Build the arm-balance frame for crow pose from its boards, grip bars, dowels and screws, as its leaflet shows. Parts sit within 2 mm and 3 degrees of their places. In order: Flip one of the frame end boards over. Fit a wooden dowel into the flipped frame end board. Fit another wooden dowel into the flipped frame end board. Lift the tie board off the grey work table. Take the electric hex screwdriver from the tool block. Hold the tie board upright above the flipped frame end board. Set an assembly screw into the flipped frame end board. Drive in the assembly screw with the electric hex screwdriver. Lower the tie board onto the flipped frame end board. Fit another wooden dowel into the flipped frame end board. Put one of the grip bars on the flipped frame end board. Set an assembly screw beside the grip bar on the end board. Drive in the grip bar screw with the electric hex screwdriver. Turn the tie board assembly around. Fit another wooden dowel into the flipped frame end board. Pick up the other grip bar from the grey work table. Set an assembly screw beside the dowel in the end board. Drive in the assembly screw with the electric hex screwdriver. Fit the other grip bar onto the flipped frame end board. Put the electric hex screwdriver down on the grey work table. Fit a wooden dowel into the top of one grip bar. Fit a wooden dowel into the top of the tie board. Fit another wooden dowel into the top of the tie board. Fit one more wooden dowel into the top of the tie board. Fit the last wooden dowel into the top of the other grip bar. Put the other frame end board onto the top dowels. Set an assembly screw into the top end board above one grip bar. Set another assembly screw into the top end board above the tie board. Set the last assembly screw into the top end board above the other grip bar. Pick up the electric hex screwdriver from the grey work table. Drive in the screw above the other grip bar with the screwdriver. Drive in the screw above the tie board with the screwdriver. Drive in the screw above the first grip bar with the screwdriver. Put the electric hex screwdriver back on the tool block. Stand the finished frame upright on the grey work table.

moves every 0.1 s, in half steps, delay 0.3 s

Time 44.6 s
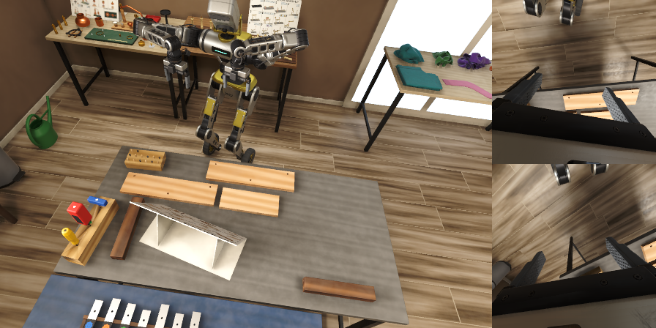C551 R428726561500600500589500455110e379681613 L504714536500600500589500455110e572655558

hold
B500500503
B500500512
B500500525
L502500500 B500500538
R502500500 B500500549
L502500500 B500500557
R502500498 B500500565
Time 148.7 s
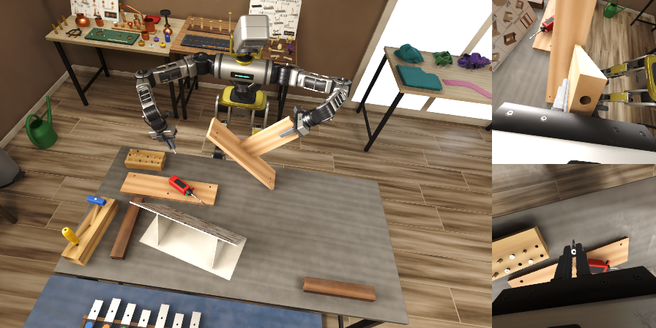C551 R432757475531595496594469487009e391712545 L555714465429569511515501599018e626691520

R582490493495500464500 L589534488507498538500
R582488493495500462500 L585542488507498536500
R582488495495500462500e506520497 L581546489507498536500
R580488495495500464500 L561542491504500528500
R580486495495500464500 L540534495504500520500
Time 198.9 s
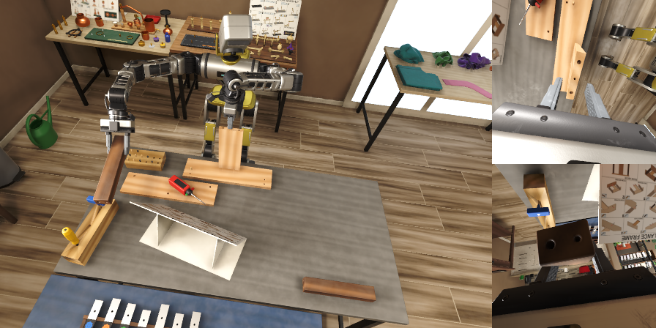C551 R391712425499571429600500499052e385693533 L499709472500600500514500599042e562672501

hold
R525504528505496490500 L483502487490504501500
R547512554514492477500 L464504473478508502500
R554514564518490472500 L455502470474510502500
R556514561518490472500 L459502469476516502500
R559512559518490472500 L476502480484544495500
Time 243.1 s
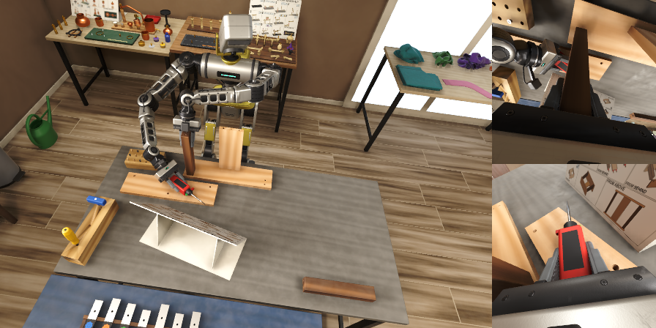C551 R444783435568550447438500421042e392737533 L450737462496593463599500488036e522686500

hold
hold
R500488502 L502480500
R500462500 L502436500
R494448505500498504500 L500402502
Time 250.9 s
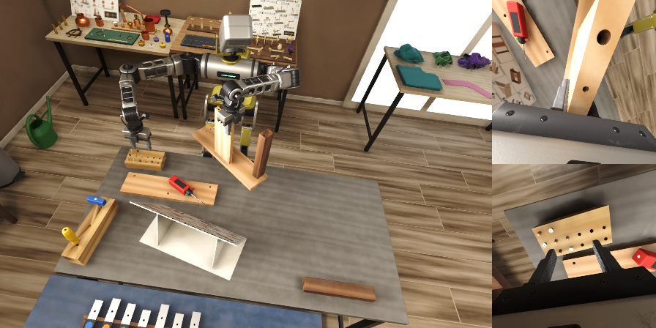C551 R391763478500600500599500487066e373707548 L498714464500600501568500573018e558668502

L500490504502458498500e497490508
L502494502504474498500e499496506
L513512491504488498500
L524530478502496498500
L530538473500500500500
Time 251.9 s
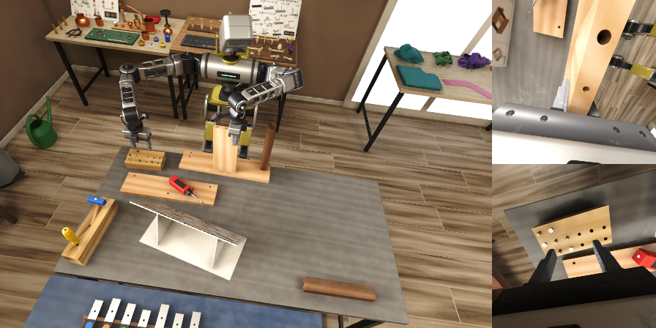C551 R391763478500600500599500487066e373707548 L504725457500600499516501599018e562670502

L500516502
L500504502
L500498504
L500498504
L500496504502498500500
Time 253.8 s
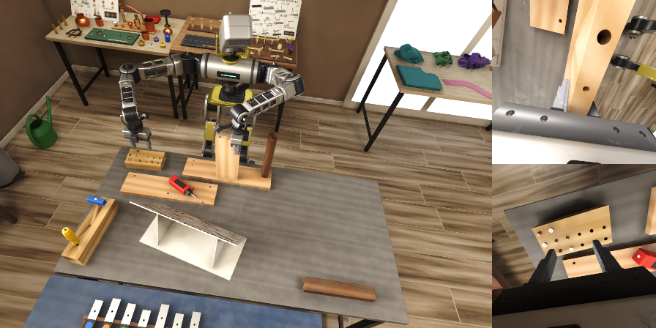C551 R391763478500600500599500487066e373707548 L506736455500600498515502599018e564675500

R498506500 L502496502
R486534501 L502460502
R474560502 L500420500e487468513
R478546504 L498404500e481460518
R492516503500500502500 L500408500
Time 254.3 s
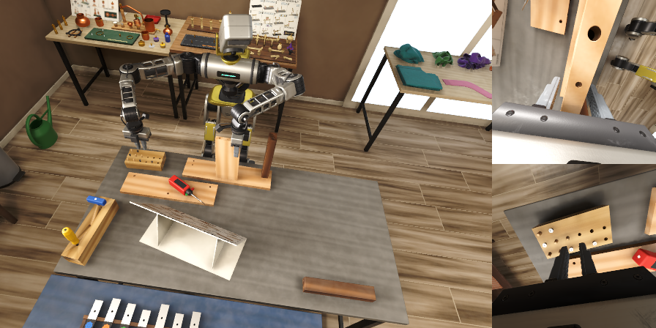C551 R391764478500600500599500487020e373707548 L507735455499600498514502599050e565675500

R500500500 L502438500
L500468500
L498474500
L500464500
L500474500
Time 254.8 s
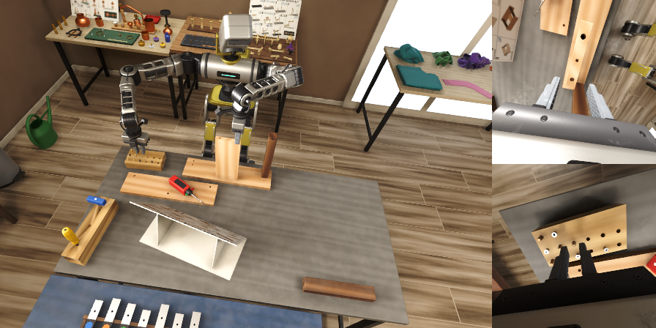C551 R388773479499600500599501487020e373710549 L507714455499600498514502599050e561667503

hold
hold
hold
hold
hold
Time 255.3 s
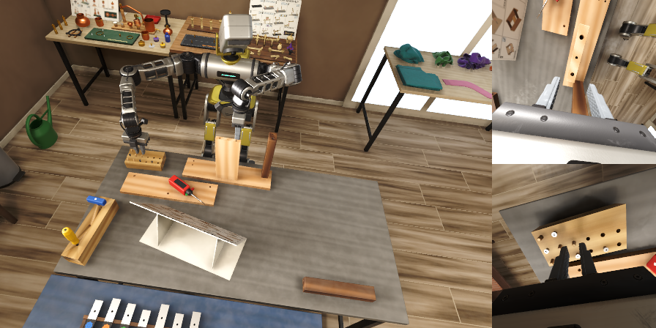C551 R388773479499600500599501487020e373710549 L507708455499600498514502599050e559666504

hold
L502500498
hold
L500500498
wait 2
R500516498500502498500
R498530498
R498534500
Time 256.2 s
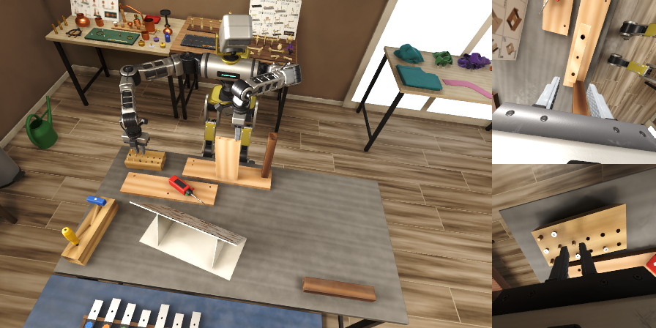C551 R388772479499600500599501487020e373710549 L507708455499600498514502599050e559666504

R500528500
R502516500
R500506500
hold
hold
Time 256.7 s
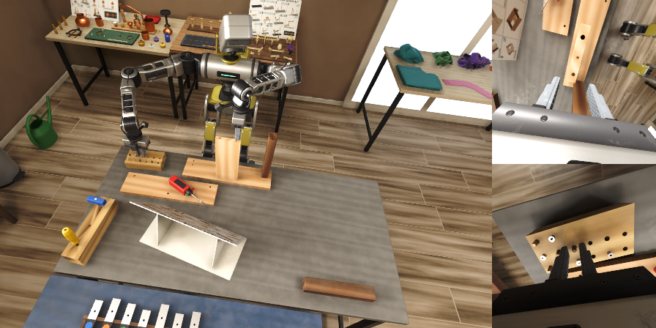C551 R387779478500600500599500486020e374712548 L507708455499600498514502599050e559666504

R500498500500500500480
hold
hold
hold
R500498500
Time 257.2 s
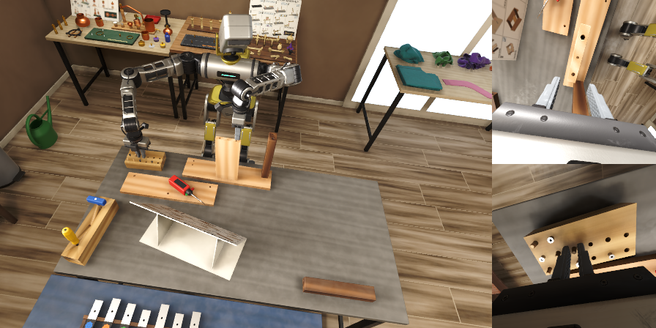C551 R387780478500600500599500486007e374712548 L507708455499600498514502599050e559666504

R500480500
R500458500e498482500
R502446500e498476500
R508446499
R532462497
R558482497
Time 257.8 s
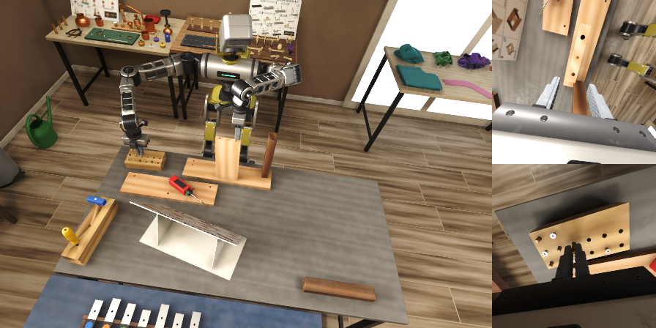C551 R387773478500600500599500486006e373711549 L507708455499600498514502599050e559666504

R580500497
R594510494
R600514493e524502458
R602512495e530500453
R602512495e532506455
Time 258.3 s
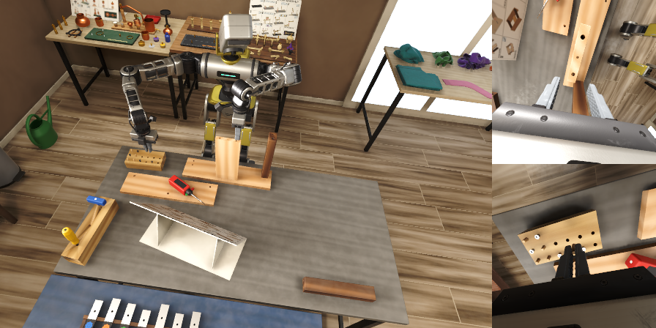C551 R401767478500600500599500486006e375708546 L507708455499600498514502599050e559666504

R600514495e538504451
R600514495
R600512493
R598514495
R588520496
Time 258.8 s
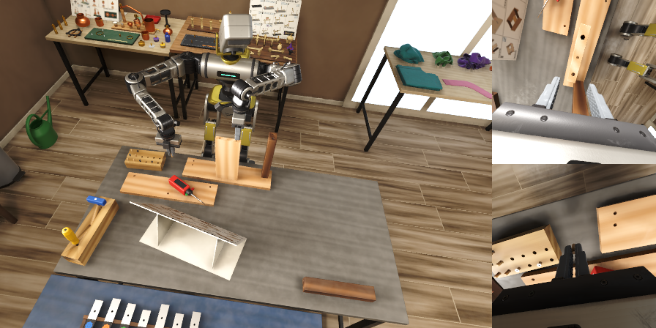C551 R429771476500600500599500486006e383709533 L507708455499600498514502599050e559666504

R560534497
R530544497
R508530499
R502510500
hold
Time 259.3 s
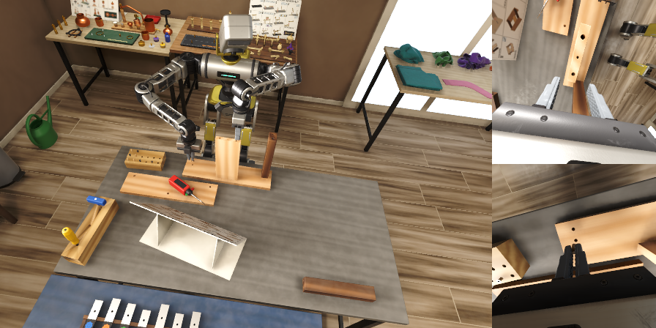C551 R451778475500600500599500486006e396713521 L507708455499600498514502599050e559666504

hold
hold
R498500498
R497500494
hold
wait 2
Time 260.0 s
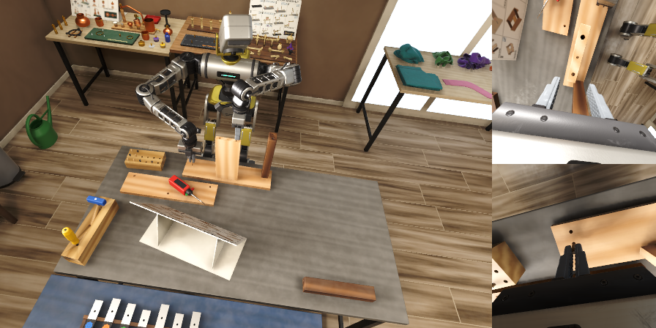C551 R451780474500600500599500486006e397715521 L507708455499600498514502599050e559666504

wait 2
R498508500
R498514500
R500520500
R500520500
R500512500
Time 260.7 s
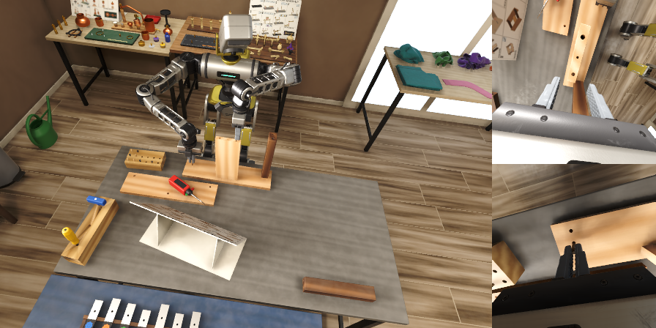C551 R451781474500600500599500486006e397715521 L507708455499600498514502599050e559666504

hold
hold
R500514500
R500524500e504502498
R500530500e506508497
R498532500e506512497
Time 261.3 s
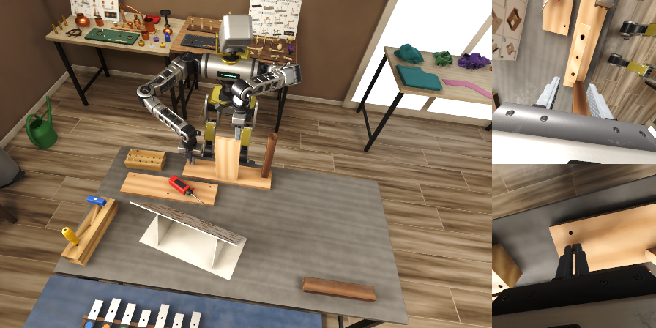C551 R451784474500600500599500486006e397717521 L507708455499600498514502599050e559666504

R498530500e502510500
Re502512500
hold
R498524500
R500516500
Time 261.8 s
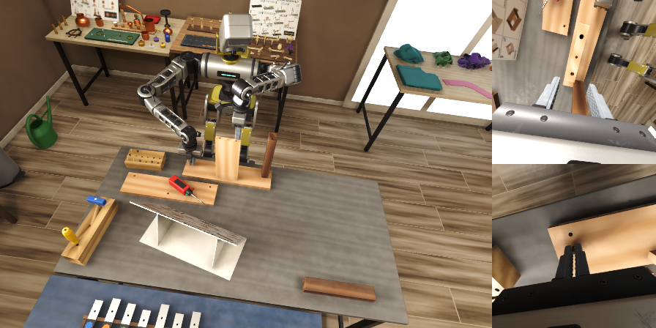C551 R451786474500600499599500486006e398717521 L507708456499600498514502599050e559666504

R500508500
R500504500
hold
hold
R500504500502500500515
hold
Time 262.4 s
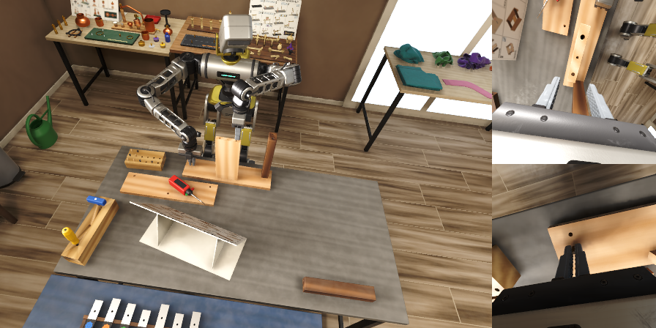C551 R451786474500600500599500486006e398717521 L507708455499600498514502599050e559666504

hold
hold
R500486500
R500462500
R500456500
R498470500
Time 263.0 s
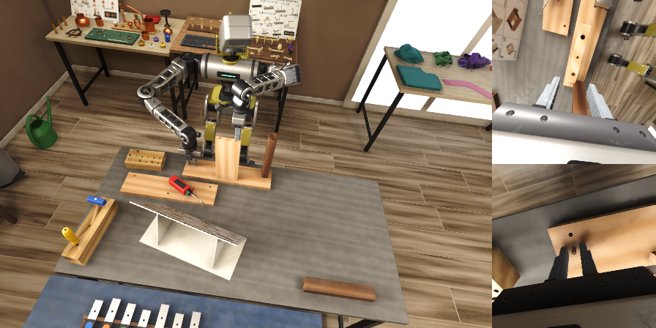C551 R451786474500600500599500486021e398717520 L507708455499600498514502599050e559666504

R500462500
R500428500
R500402500
R500394500e500446500
R500396500e500444502
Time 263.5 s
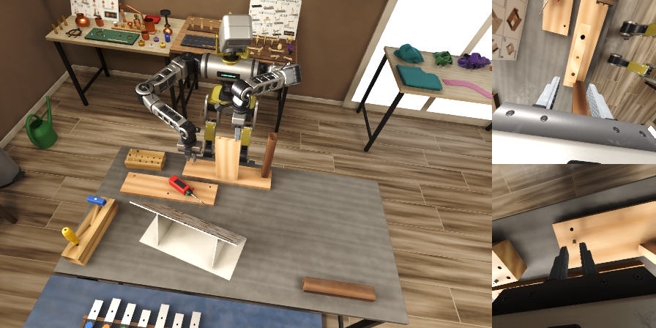C551 R451776474500600500599500486021e397713521 L507708455499600498514502599050e559666504

R500396500
R500396500
R500394500
R502394500
R502396500e518436504
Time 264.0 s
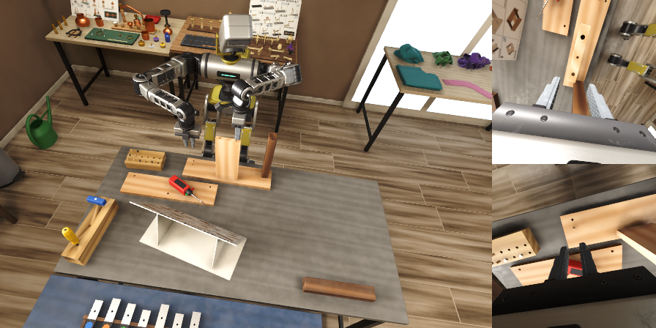C551 R451748474500600500599500486021e396699521 L507708455499600498514502599050e559666504

R500420500e517436509
R498462500
hold
hold
hold
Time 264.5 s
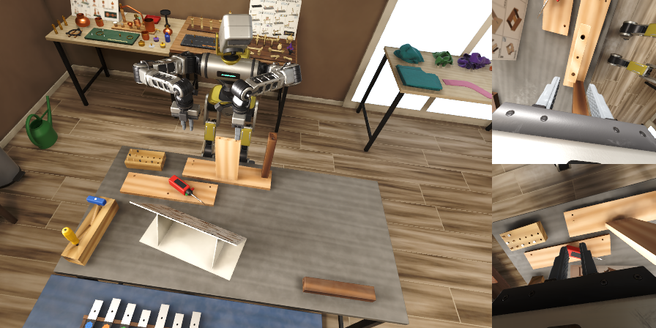C551 R451721474500600500599500486021e400685522 L507708455499600498514502599050e559666504

hold
hold
R500500500 B498500506
B496500515
B493500526
R504500500 L502500500 B491500536
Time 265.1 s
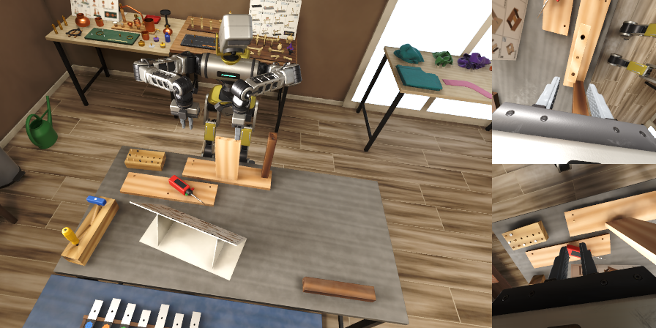C551 R451720474500600500599500486021e401684522 L507708455499600498514502599050e559666504

L502500500 B489499546
B487499554
L502500502 B485499562
R502498500500498500500 B483499568
B482499573
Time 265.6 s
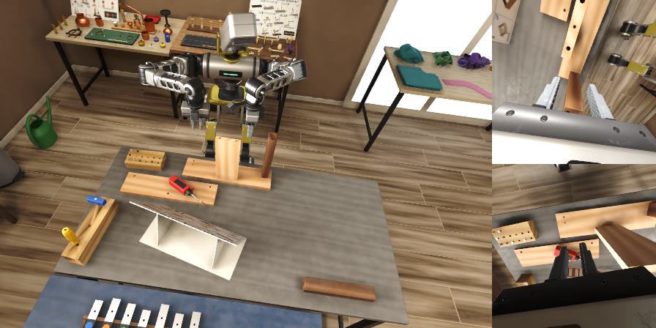C551 R464720473500600501600500497021e409684516 L521708461500600498503502600050e568666515

B481499576
B481499578
B481499579
B481498578
B481498575
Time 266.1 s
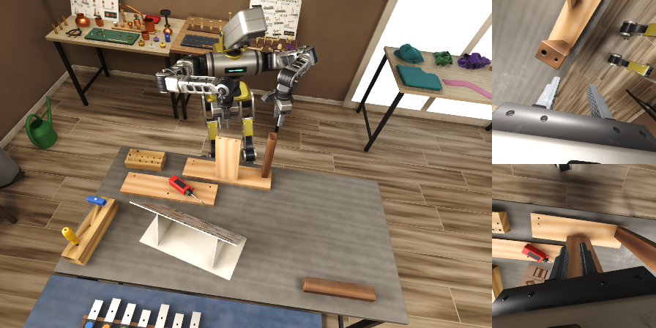C551 R495720478500600501597500524021e431684504 L553708481500600498477502597050e585666546

L500500500 B482499570
B484499565
B486499559
B488499551
R498502500 L498500498 B490500541
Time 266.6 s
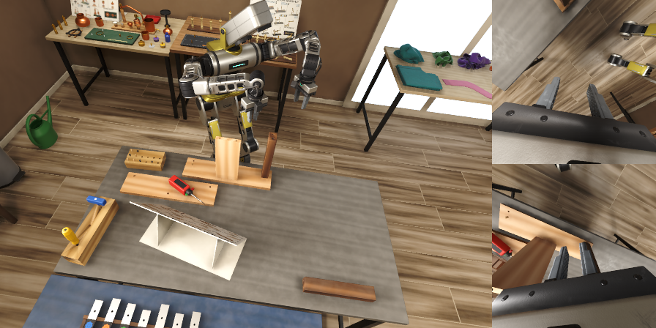C551 R526720492500600501586500551021e457684499 L581708512500600498450502587050e592666583

R498502498 B492500532
R498500498 B495500522
B498500511
R498500498500502500500 L498500496 B502500503
B510500499
